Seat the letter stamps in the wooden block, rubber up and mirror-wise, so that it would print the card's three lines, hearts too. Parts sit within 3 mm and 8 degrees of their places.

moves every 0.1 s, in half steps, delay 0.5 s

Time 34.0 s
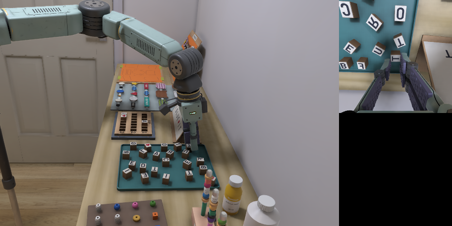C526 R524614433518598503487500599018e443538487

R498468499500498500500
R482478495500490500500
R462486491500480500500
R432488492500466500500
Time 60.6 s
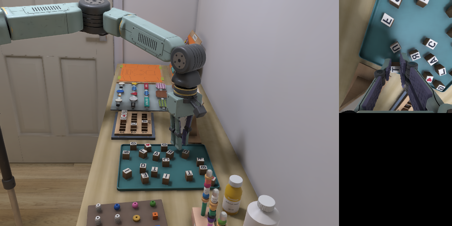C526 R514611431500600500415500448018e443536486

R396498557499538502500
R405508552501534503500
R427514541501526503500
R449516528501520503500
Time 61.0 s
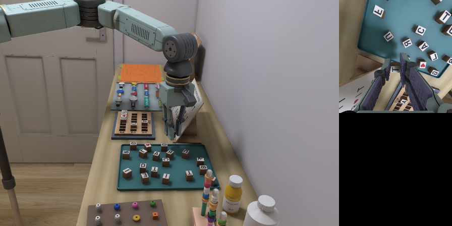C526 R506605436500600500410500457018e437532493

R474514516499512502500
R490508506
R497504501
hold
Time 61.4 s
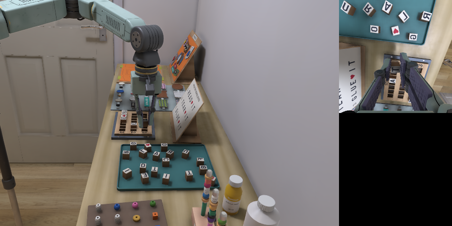C526 R485604447501600500402501483018e419529509

hold
R500512500
R500524500
R500524500
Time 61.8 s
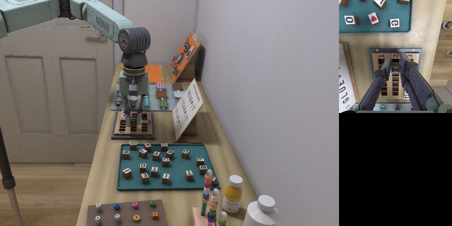C526 R477607451500600500400500493018e413530513

R500518500
R500510500
R500506500
hold
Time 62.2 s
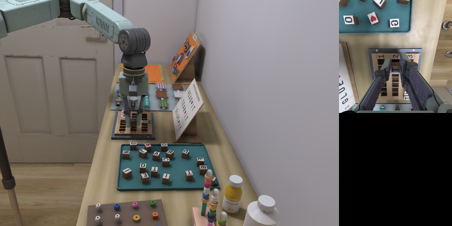C526 R477608451500600500400500492018e413530513

hold
R500504500500500500510
R500504500500500500506e499510502
hold
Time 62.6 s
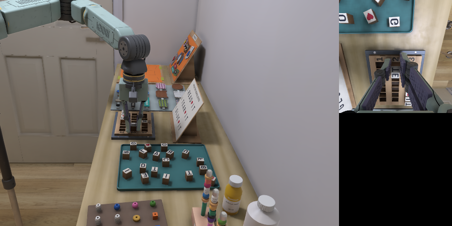C526 R477612451500600500400500492018e413532513

hold
R500490500
R500476500
R500474500500500500476
R500486500
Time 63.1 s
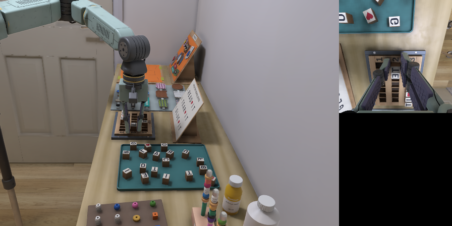C526 R477613451500600500400500492024e414533513

hold
hold
hold
hold
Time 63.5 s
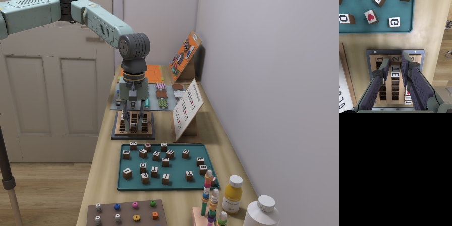C526 R477611451500600500400500492024e413532513

R500512500
R500534500
R500538500
R500524500
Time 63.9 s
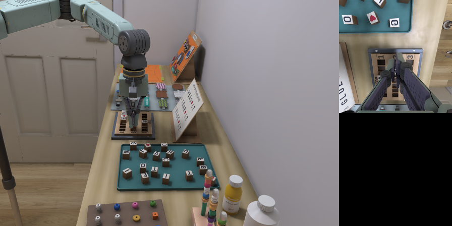C526 R477608451500600500400500492000e413531513

hold
hold
R500506500
R502492501497502501518
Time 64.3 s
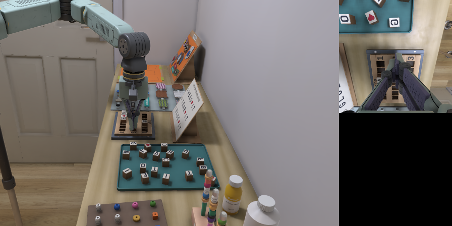C526 R477611451500600500400500492000e413533513

R507484495499514502500
R517480489500532500500
R534484477500556500500
R546486468500574500500
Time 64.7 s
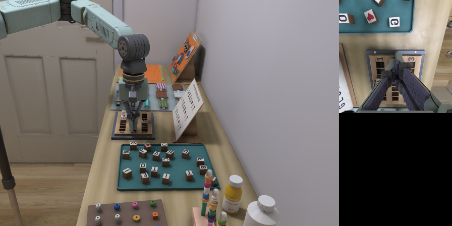C526 R477611451500600501400501492000e414533513

R551488463500582500500
R555490463500588500500
R559496461498590499500
R556500461499588497500
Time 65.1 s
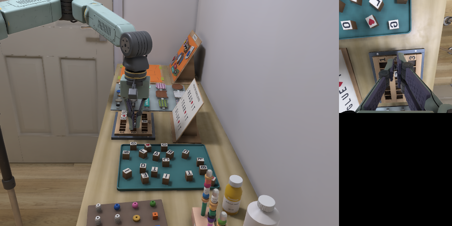C526 R479609450500600500400500504009e415532512

R556502461501590498500
R556502461501592498500
R556508461500590500500
R555510463500590500500
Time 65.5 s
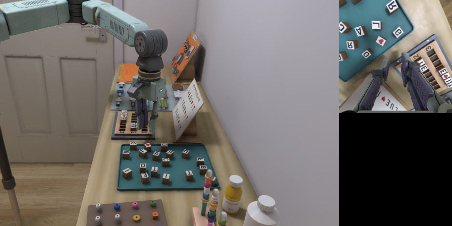C526 R490606443499600500421499561024e426533504

R548514469499578497500
R538514475499564497500
R523512485501542498500
R511508492501522498500
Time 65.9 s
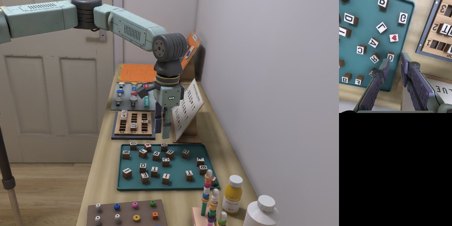C526 R503606434499600500476500597024e436536495

R505504496498510499500
hold
hold
hold
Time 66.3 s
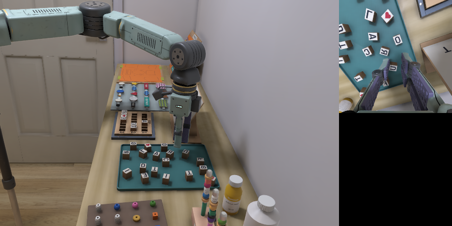C526 R514609427500600500535500594024e444539485

R502512501
R502522501
R500524500
R500518500500500500486
